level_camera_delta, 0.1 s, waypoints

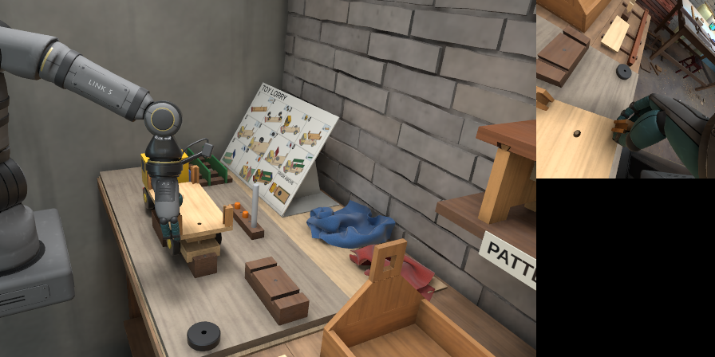R -154 449 735, 0 93 37, 5 37 -93, 7, tips 13 29 104, 21 54 105, 5 42 104. Camera 576, 2 41 91, 100 -6 0

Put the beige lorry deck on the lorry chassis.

R500510499501500500493t501508498i498489496m500500500
